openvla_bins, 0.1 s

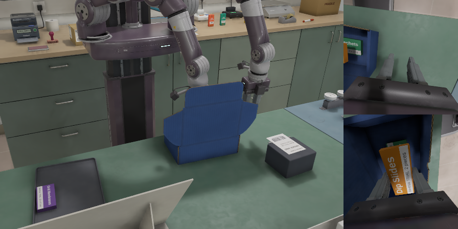R 107 34 1201, 10 87 49, -33 -44 84, 54. L 302 -34 1261, -6 80 59, 94 -15 29, 34. Base. Camera 689, 1 -89 -46

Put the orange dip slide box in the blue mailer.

128 140 134 128 128 128 143 128 128 128 128 128 128 93 128 128 128
